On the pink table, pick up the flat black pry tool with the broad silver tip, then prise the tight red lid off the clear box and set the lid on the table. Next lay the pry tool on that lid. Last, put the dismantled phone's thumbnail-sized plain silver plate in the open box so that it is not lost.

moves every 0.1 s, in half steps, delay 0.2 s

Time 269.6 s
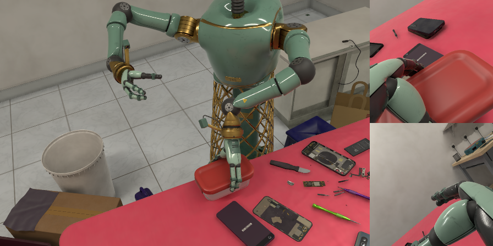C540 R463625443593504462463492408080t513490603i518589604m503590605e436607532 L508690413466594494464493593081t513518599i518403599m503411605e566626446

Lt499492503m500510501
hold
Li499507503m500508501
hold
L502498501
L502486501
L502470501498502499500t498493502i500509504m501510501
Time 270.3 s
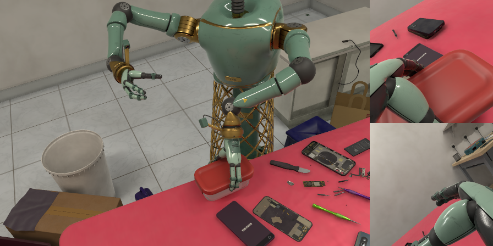C540 R463625443593504462463492408080t513490603i518589604m503590605e436607531 L508690413466594494464493593081t514515601i518404600m503412605e566626446

L505452498497508501500
L511442496499514502500
L512446492501522503500e535484500
L514460489501528503500t497493501i499510503e535492500
L515476487499532502500e537498501
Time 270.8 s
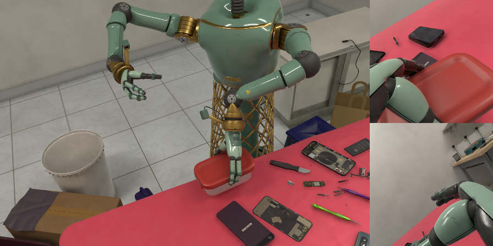C540 R463625443593504462463492408080t513490603i518589604m503590605e436607532 L509680413465594495470494595081t514515601i518404600m503412605e570620446

R504506500 L515488487499534502500e532502501
R514524493501504498500 L515494487501534503500e528504501
R525544487500508496500 L515492487501534503500e526510500
R536564478499512493500 L515492485501534503500e522510501
R542580473501514494500 L515492485499534502500
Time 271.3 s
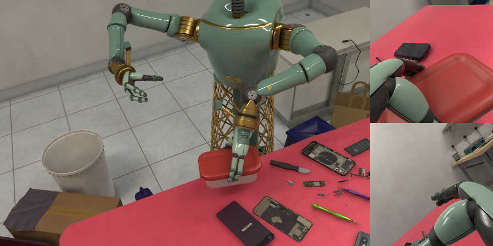C540 R464628442592503461462493408080t513490603i518589604m503590605e435609531 L512674409464593507500492600081t513515600i518406600m503413605e581619447

R546586470501514492500 L515492487498534504500
R548588471501514492500 L515492487498534504500
R548588471501514494500 L515492487499534502500
R547586468501514494500 L514492489499532502500
R549582467501514494500 L514492489499532502500
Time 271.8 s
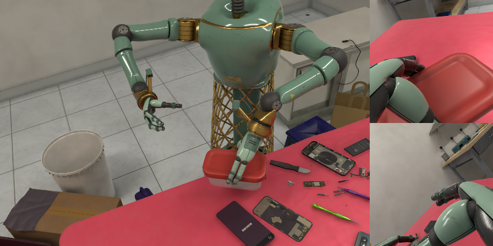C540 R475649434587496450450496413080t513490603i518589604m503590605e435623517 L515672405465592519533493594081t513515600i518406600m503413605e587621447

R552574466501512494500 L511492490499532502500
R555560463 L509494493499526502500
R555546463501504498500 L508496497499518502500
R549534469
R536522477
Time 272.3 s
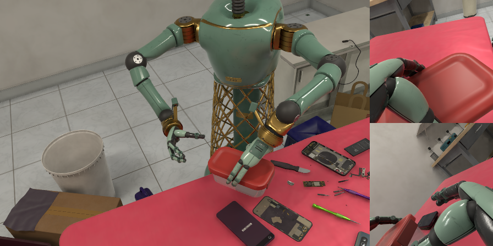C540 R489670423581491441441499419080t513490603i518589604m503590605e446639499 L519670401470591528558494581081t513515600i518406600m503413605e586626446

R517508490
Lt499494502m502510501
R498498504
hold
hold
